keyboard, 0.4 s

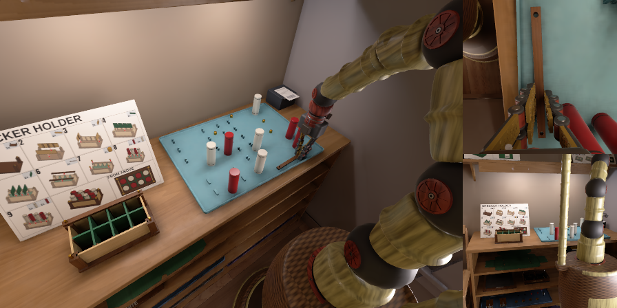R 334 631 638, -1 100 0, -60 -1 80, 14. Base. Camera 1458, 5 72 69, 100 -7 0

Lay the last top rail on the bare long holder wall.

> r5 x14
